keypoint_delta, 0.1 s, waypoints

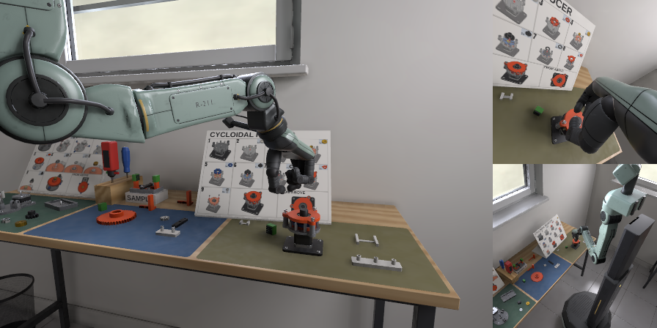R 96 186 662, 0 100 0, 77 0 63, 3, tips 22 40 128, 24 73 130, 8 52 89, -13 48 80. Base. Camera 1096, 0 17 99, 100 1 0

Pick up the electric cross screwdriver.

R500500500492500494508500506t500491511i498512513m499502514r500499506 B499500500
